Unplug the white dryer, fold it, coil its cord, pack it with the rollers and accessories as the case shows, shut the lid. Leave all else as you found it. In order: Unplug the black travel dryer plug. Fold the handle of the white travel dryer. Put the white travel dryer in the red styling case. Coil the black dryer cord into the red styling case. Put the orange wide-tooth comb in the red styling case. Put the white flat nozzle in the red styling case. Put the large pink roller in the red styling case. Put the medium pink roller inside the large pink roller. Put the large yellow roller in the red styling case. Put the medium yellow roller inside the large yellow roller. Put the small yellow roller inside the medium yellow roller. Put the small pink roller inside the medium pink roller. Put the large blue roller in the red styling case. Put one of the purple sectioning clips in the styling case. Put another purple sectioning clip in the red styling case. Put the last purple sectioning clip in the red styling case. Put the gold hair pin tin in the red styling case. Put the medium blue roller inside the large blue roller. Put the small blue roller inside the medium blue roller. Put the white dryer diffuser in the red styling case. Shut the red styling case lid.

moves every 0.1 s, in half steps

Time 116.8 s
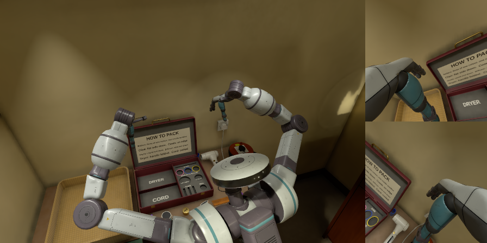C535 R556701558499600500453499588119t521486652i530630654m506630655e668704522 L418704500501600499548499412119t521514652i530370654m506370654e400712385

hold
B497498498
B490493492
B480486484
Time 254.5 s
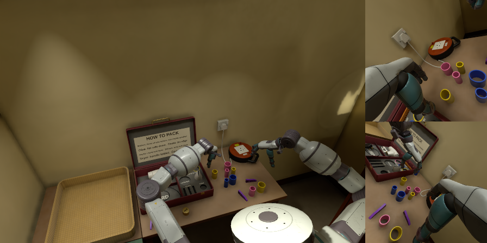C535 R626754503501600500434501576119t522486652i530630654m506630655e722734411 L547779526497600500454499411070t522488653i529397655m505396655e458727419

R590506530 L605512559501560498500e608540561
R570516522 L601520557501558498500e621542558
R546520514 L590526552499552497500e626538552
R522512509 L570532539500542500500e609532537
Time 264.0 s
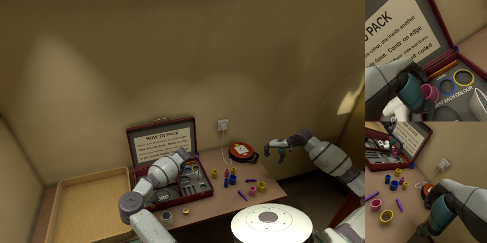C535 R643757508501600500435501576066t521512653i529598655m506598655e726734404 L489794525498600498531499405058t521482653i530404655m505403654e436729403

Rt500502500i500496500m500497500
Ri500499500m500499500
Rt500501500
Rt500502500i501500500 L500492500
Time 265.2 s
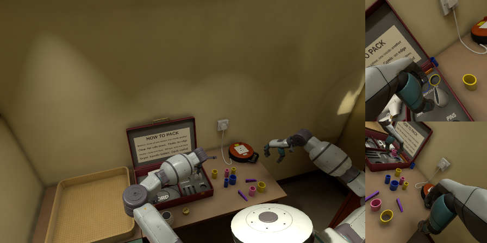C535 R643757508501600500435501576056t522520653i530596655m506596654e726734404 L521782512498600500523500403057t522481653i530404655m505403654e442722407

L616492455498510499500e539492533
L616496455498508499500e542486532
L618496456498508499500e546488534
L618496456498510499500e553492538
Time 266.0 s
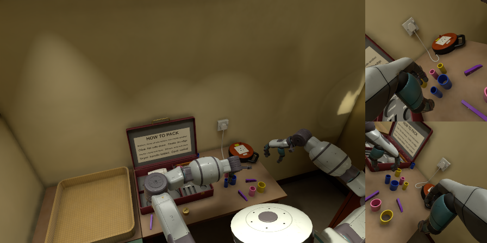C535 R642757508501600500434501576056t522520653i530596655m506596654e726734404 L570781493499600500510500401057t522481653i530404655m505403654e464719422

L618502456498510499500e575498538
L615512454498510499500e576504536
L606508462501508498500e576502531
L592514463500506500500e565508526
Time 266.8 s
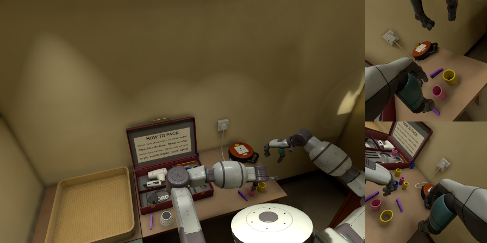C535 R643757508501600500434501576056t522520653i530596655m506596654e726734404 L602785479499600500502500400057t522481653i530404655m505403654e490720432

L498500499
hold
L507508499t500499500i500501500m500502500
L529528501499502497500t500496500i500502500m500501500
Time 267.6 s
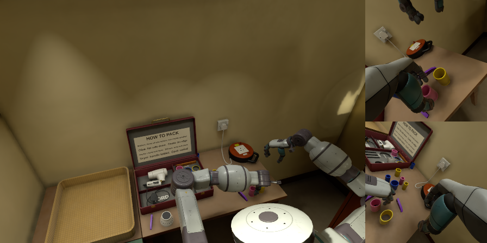C535 R643757508501600500435501576056t522520653i530596655m506596654e726734404 L609796479500600499501499400054t522479653i530405655m505405654e495726434

L498506499
hold
hold
Lt500498500i500503500m500502500
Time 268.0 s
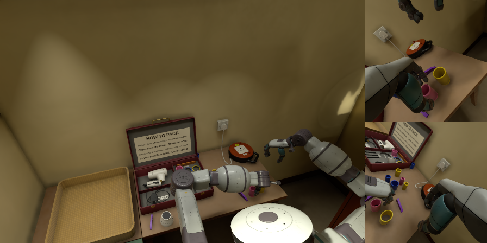C535 R643757508501600500435501576056t522520653i530596655m506596654e726734404 L609796479500600499501499400054t522479653i530405655m505405654e495727434

Lt500495500i500505500m500504500
Li500505500m500504500
Lt500496500i500505500m500504500
Lt500496500i500505500m500504500
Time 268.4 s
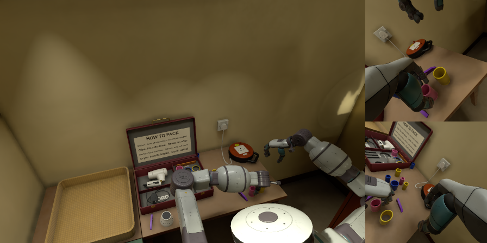C535 R643757508501600500434501576056t522520653i530596655m506596654e726734404 L609796479500600499501499400044t522475653i530411655m505410654e495727434

Li500505500m500504500
Lt499496500i500505500m500504500
Lt499496500i500505500m500504500
Lt500496500i500505500m500504500
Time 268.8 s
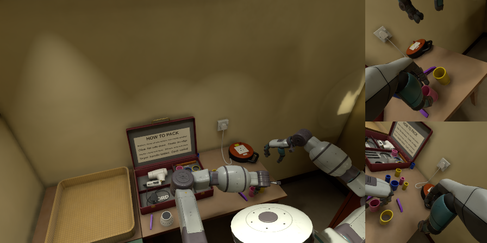C535 R643757508501600500435501576056t522520653i530596655m506596654e726734404 L609796479500600499501499400035t521471653i530416655m505414654e495727434

Lt500496500i500505500m500504500
Lt500501500i500501500m500504500
Lt500498499i500502499m501500500
Lt501494499i500504499
Lt501490498i500505498m500500499
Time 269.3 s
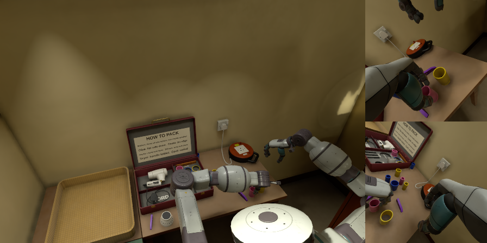C535 R643757508501600500435501576056t522520653i530596655m506596654e726734404 L609796479500600499501499400032t521470653i530419654m506416654e495727434

L499490502t501492499i500505499m500502499
L495466502
L479446507
L446438518e450466484
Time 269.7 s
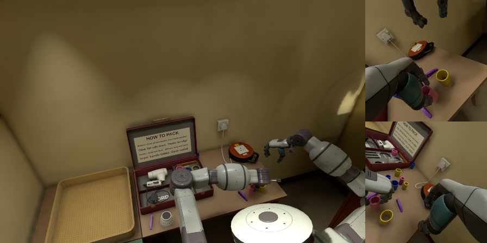C535 R643757508501600500434501576056t522520653i530596655m506596654e726734404 L607790480500600499501499400031t522469653i530419655m506416654e493724433

L416440529t500493499e428464475
L394450537498498499500t501492499i499506499e413474468
L384460540t501491498m500503499e407484462
L380470543i499507498e409490459
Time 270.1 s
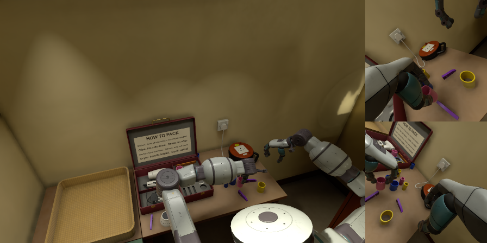C535 R642757508501600500434501576056t522520653i530596655m506596654e726734404 L586779488500600499502499400030t521468653i530419655m506416654e475718427

L380474543t501489498i500508498m500504499e412494456
L378476542500498500500e418496454
L377482541e423496453
L377482544
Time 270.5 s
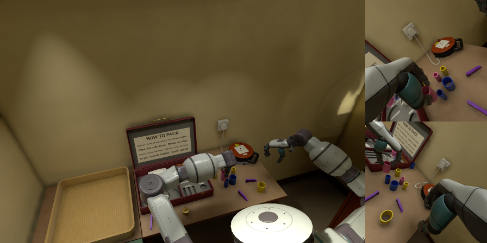C535 R643757508501600500435501576056t522520653i530596655m506596654e726733404 L560774497501600499502499400030t521468653i530420655m506417654e457717418

L377486544
L377492544500498500500e443508458
L377490544e447504458
L377492544502498501500e454504462
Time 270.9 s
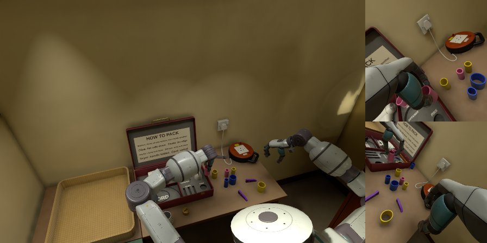C535 R643757508501600500434501576056t522520653i530596655m506596654e726734404 L534772507501600498503498400030t521468653i530420655m506417654e444718409

L377492544502498501500e460506464
L376496543e463508466
L378500542e470508471
L386506539502498501500
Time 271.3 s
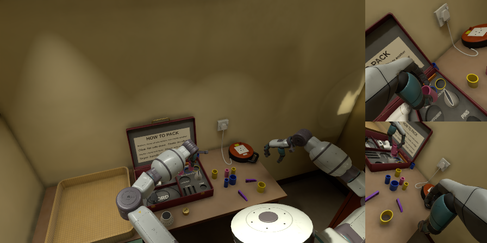C535 R643757508501600500435501576056t522520653i530596655m506596654e726733404 L507771517500600499504499400030t521468653i530420655m506417654e436720401

L400510535
L421516528
L448514519
L478510509
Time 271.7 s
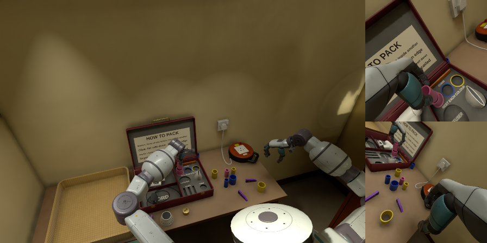C535 R642757508501600500435501576056t522520653i530596655m506596654e726734404 L490774524501600499505499400030t521468653i530420655m506417654e432724398

hold
L503500499
hold
hold
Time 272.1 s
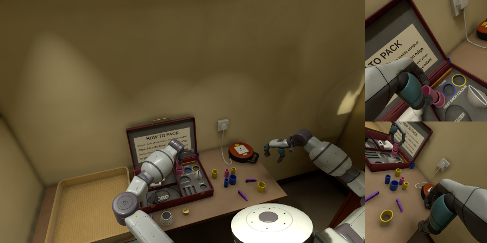C535 R643757508501600500435501576056t522520653i530596655m506596654e726734404 L490774524500600499505499400030t521468653i530420655m506417654e432724398

hold
L500504500
L499508502501500498500
L499510502
L499510502501500498500e497500496
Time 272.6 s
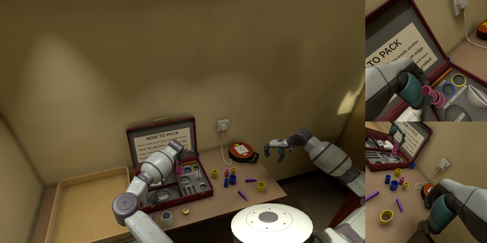C535 R643757508501600500434501576056t522520653i530596655m506596654e726734404 L490775524501600500505500400030t521468653i530420655m506417654e432725398

L502512501
L502512501
L500512500
L500510500
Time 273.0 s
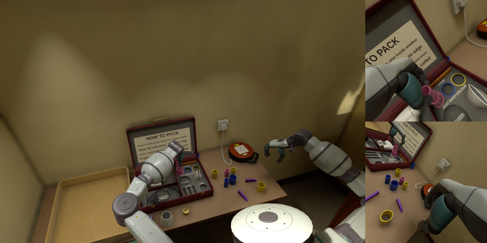C535 R643757508501600500435501576056t522520653i530596655m506596654e726734404 L490778524501600500505500400030t521468653i530420655m506417654e432726398

L500510500
L500512500
L500512500
L500512500
